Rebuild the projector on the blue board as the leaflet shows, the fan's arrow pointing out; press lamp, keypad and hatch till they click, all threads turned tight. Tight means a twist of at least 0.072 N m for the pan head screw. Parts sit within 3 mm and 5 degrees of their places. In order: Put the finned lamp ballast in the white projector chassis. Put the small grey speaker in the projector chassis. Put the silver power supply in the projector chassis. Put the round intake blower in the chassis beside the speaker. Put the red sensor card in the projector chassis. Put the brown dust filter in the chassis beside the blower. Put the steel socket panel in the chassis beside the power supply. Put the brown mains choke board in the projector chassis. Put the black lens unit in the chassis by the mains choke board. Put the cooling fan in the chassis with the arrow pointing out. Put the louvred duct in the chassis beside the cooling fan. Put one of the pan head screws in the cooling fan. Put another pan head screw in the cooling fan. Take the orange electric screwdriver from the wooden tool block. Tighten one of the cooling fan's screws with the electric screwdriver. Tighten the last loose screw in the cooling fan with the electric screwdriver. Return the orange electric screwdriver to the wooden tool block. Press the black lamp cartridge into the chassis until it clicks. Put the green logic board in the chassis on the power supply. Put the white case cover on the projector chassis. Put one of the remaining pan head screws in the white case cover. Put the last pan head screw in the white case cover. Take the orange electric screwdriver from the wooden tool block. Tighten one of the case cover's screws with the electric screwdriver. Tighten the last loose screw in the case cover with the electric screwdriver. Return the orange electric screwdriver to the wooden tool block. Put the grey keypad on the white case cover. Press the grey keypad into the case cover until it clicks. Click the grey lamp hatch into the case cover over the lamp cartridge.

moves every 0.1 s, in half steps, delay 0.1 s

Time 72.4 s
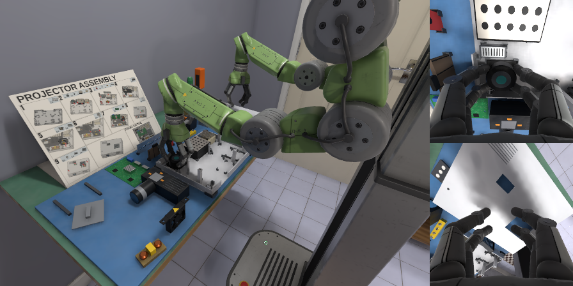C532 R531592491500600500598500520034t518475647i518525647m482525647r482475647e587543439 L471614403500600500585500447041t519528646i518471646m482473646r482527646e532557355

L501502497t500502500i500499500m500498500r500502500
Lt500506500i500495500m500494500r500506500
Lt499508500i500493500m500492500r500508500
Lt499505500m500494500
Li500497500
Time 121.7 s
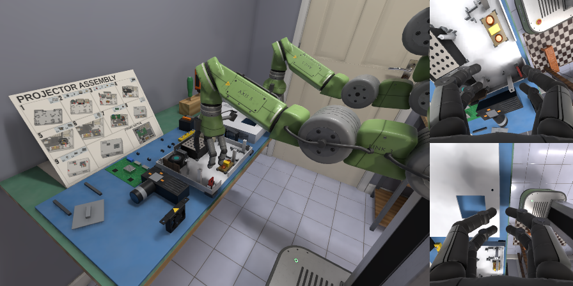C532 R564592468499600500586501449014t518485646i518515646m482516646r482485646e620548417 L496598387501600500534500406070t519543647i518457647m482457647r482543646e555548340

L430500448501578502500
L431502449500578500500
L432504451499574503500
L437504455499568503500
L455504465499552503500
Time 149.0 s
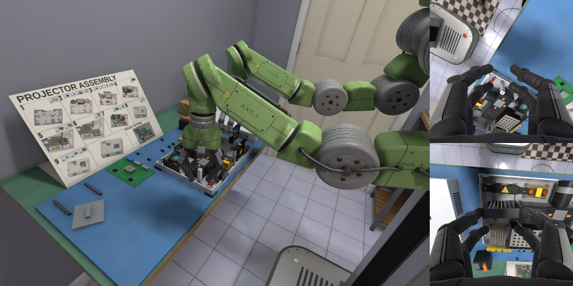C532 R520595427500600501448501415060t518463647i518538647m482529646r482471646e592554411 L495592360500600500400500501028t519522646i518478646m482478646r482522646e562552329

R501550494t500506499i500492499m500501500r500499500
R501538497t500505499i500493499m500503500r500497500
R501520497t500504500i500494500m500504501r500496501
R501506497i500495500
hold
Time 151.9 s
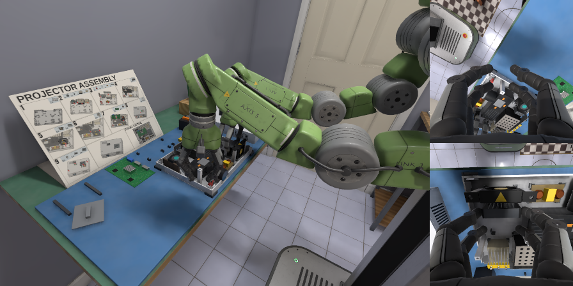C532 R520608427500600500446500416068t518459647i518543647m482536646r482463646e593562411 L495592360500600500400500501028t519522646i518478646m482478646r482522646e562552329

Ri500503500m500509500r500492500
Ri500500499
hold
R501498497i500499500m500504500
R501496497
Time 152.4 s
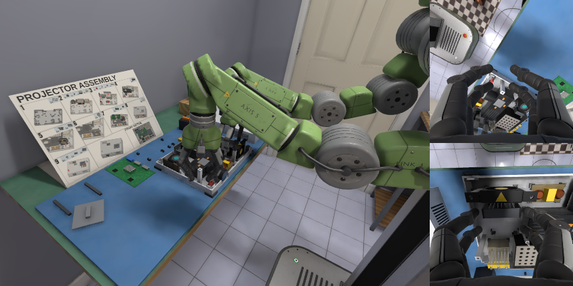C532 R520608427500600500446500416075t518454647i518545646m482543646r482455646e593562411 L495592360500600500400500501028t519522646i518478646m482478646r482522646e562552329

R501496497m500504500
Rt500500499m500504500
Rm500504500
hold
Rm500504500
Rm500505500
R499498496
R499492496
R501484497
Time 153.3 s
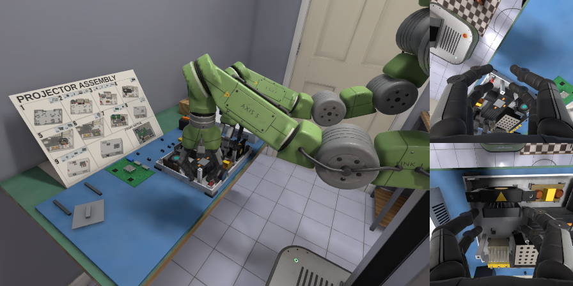C532 R520607427500600500446500416075t518454646i518545647m482547647r482455646e593561411 L495592360500600500400500501028t519522646i518478646m482478646r482522646e562552329

R501468497
R501454497m500499500
R501456497m500497500
R502468499
R501482497
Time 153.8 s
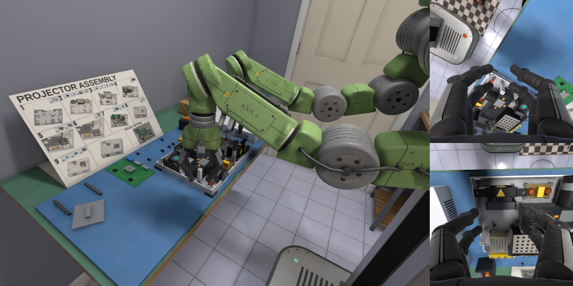C532 R520598427500600500446500416075t518454646i518545647m482546646r482455646e592557411 L495592360500600500400500501028t519522646i518478646m482478646r482522646e562552329

hold
R501500497
hold
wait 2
R501494497e500494500 L501496497e497498502
R501482497e500480500 L501484497e497486502
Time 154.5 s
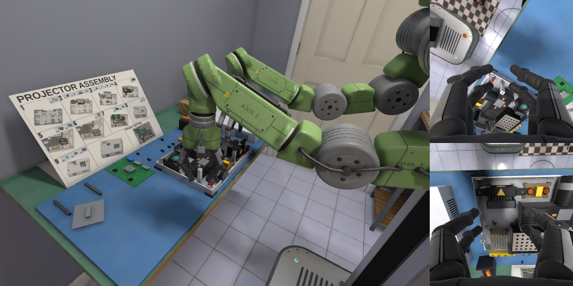C532 R520597427500600500446500416075t518454646i518545647m482546646r482455646e592556411 L495592360500600500400500501028t519522646i518478646m482478646r482522646e562552329

R501466497e498466501 L501466497e497468502
R501452497e498456501 L501452497e497456502
R501446497e498452501 L501448497e497450502
R501448497e498450501 L501450497e497450502
R501456497e500456500 L502458496e498456501
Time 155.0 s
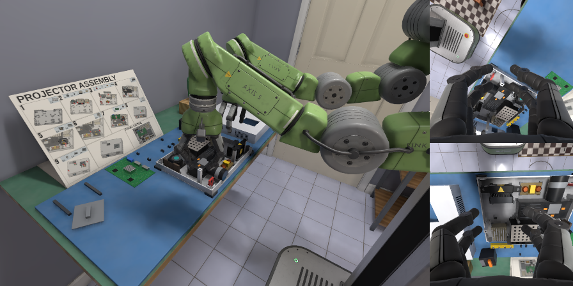C532 R519585427500600500446500416075t518454646i518545647m482546646r482455646e592544411 L495580360500600500400500501028t519522646i518478646m482478646r482522646e561541329

R502472499e501468502 L501472497e498468501
Re501484502 Le498484501
hold
R501500497
hold
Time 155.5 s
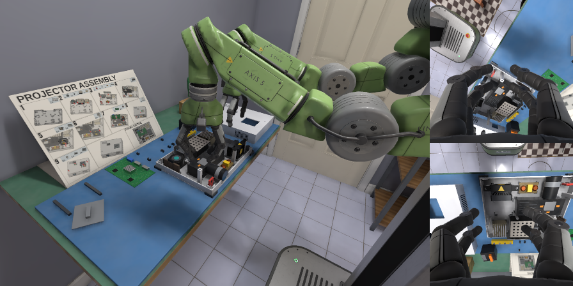C532 R520581427500600500446500416075t518454646i518545647m482546646r482455646e592540411 L495576360500600500400500501028t519522646i518478646m482478646r482522646e562537329

hold
B501500500
B508500500
B519500500
B530500500
B539500500
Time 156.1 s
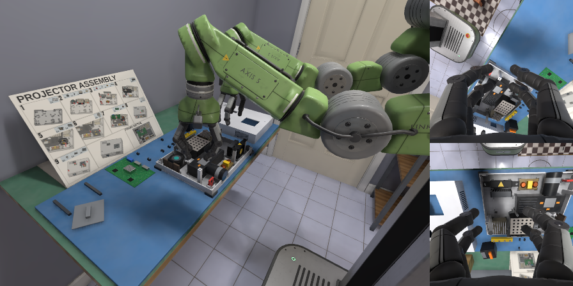C532 R513581431499600500446500416075t518454646i518545647m482546646r482455646e586540415 L488576364500600500400500501028t519522646i518478646m482478646r482522646e555537333

B546501500
B548501500
B548500501
L506498494 B544500501
B538500501
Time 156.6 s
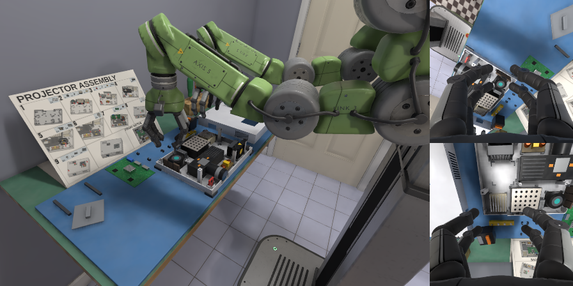C532 R492582444500600500447500415075t518454646i518545647m482546646r482455646e565540428 L467576377500600500400500501028t519522646i518478646m482478646r482522646e535537346

B529500500
B519500500
hold
hold
hold
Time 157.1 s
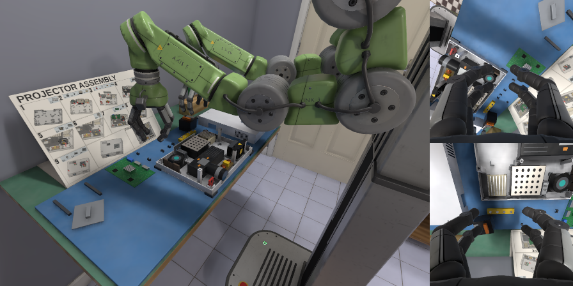C532 R485581448500600500447500415075t518454646i518545647m482546646r482455646e559540433 L461576381500600500400500501028t519522646i518478646m482478646r482522646e528536350

hold
hold
hold
hold
hold
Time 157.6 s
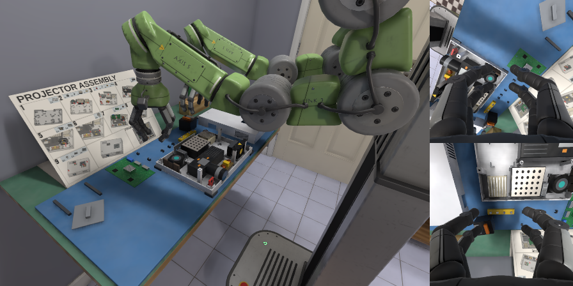C532 R485582449500600500447500415075t518454646i518545647m482546646r482455646e558540433 L460576381500600500400500501028t519522646i518478646m482478646r482522646e528537350

hold
hold
Ri500501500
Rt500495502i500505501m500504501r500495501
Rt500486503i500515502m500514502r500485502
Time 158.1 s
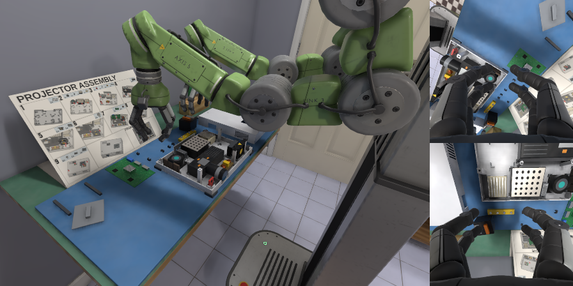C532 R485581448500600500447500415077t518453647i518546647m482547647r482454647e558540433 L461576381500600500400500501028t519522646i518478646m482478646r482522646e528537350

Rt500480502i500523501m500523501r500477501
Rt500479499i500523499m500523499r500477499
hold
Rt500492498
hold
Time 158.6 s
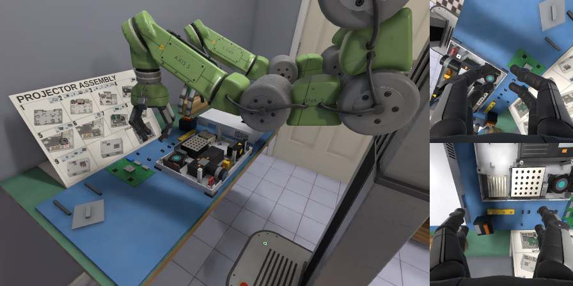C532 R485581448500600500447500415126t519426647i518574647m482574647r482426647e558540433 L461576381500600500400500501028t519522646i518478646m482478646r482522646e528537350

Rt500499500
R501500497500498500500t500505500i500496500m500497500r500503500
R499506498500494500500t500511500i500491500m500491500r500509500
R497514499500486500500t500511500i500489500m500489500r500511500
R494526499500472500500t500509499i500490499m500490499r500511499
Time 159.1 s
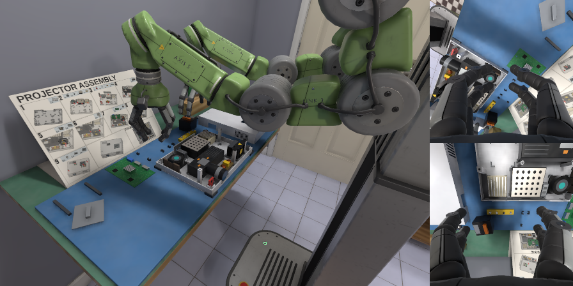C532 R485583449500600500451500413114t519436647i518565647m482565647r482435647e558541433 L461576381500600500400500501028t519522646i518478646m482478646r482522646e528537350

R492534498500460500500t500507499i500490499m500490499r500511499
R492540498500456500500t500505500i500489500m500489500r500511500
R490540499501454502500t500505500i500488500m500488500r500512500
R491536501501452502500t500506500i500488499m500488499r500513498
R490530499501452502500t500508500i500489495m500488495r500512494
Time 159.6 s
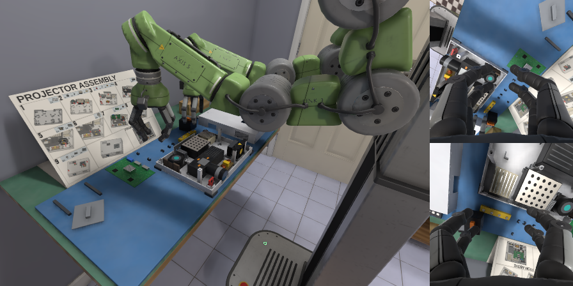C532 R482594449500600500494500400083t518447647i518546646m482546646r482455645e557543433 L461576381500600500400500501028t519522646i518478646m482478646r482522646e528537350

R490528499501454502500t500508500i500488489m500488489r500513488
R490526499500454500500t500508499i500487486m500487486r500512487
R491522501500454500500t500509495i500489489m500489489r500511490
R493518500501454502500t500509491i500490494m500490494r500510495
R490512499501454502500t500510488i500490498m500490498r500509498
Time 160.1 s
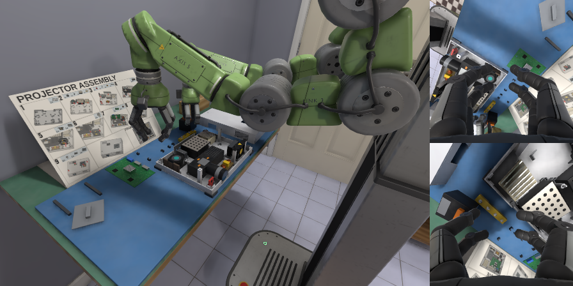C532 R479600450500600500533500406052t518460642i518529631m482528631r482472631e555543433 L461576381500600500400500501028t519522646i518478646m482478646r482522646e528537350

R490510499500452500500t500511489i500488500m500489500r500512500
R490510499500452500500t500510493i500489500m500489500r500507500
R491508501501454502500t500508497i500495500m500495500r500505500
R490506499501454502500t500507499i500496500m500496500r500504500
R490506499500454500500t500510500r500503500
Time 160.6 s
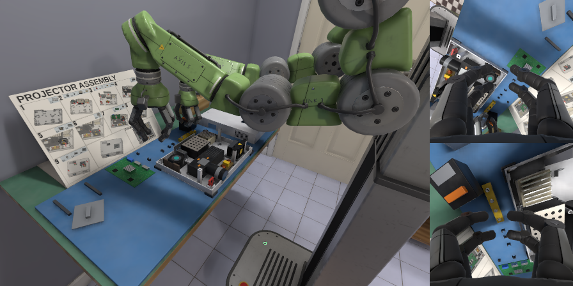C532 R476603450500600500570500429025t518475631i518516631m482517631r482483631e552541434 L461576381500600500400500501028t519522646i518478646m482478646r482522646e528537350

R490504499500452500500t500501499i500498499m500498499r500502499
R491506501500452500500t500502498i500494497m500494497r500506497
R491506501501454502500t500504500i500500499m500499500r500501500
R490506499501454502500t500503500i500499500m500499500r500501500
R492506498500454500500t500505499i500496499m500496499r500504499
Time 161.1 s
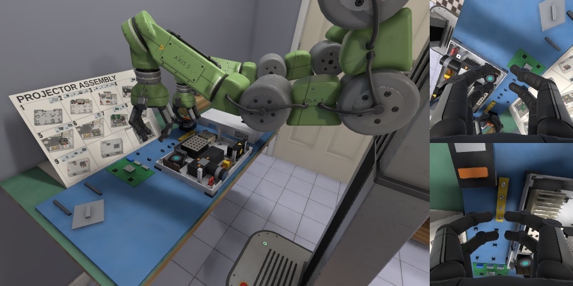C532 R473605451500600500594500466015t518482630i518513629m482513630r482487630e549539434 L461576381500600500400500501028t519522646i518478646m482478646r482522646e528537350

R490504499500454500500t500501501i500501501m500501501r500499501
R491506501500454500500t500502501i500503501m500503501r500497501
R490506499500454500500
R492508498500456500500
R493512500501462502500
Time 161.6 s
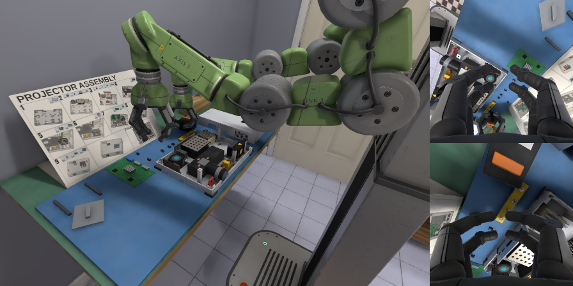C532 R470608451501600500599499512014t518485631i518515630m482515631r482485630e545536435 L461576381500600500400500501028t519522646i518478646m482478646r482522646e528537350

R496520501501474502500
R499526498500486500500
R501522497
R501514497
hold
